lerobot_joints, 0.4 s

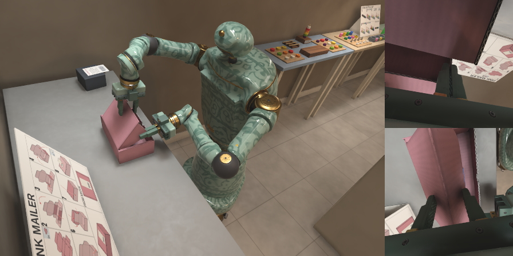R joints 122 8 -88 66 140 -121 11, 600 -26 1017, 10 0 -100, -100 0 -10, 46. L joints 91 27 -92 126 36 -127 138, 585 74 968, 99 4 -12, -4 100 -4, 2. Torso joints 196. Base. Camera 849 699 1636, -47 -58 -67, -84 53 13
{"right_j1.pos": 122.1, "right_j2.pos": 7.7, "right_j3.pos": -87.7, "right_j4.pos": 66.0, "right_j5.pos": 140.4, "right_j6.pos": -121.4, "right_j7.pos": 10.8, "right_grip.pos": 42, "left_j1.pos": 90.6, "left_j2.pos": 26.7, "left_j3.pos": -91.8, "left_j4.pos": 125.8, "left_j5.pos": 36.4, "left_j6.pos": -126.6, "left_j7.pos": 137.7, "left_grip.pos": 2, "t1.pos": 195.6, "forward.pos": 0.0, "left.pos": 0.0, "turn_left.pos": 0.0}

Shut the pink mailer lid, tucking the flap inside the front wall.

{"right_j1.pos": 122.0, "right_j2.pos": 7.7, "right_j3.pos": -87.7, "right_j4.pos": 65.9, "right_j5.pos": 140.5, "right_j6.pos": -121.4, "right_j7.pos": 10.7, "right_grip.pos": 41, "left_j1.pos": 90.0, "left_j2.pos": 26.7, "left_j3.pos": -91.8, "left_j4.pos": 126.3, "left_j5.pos": 36.0, "left_j6.pos": -127.3, "left_j7.pos": 137.9, "left_grip.pos": 15, "t1.pos": 195.5, "forward.pos": 0.2, "left.pos": 0.0, "turn_left.pos": 0.0}
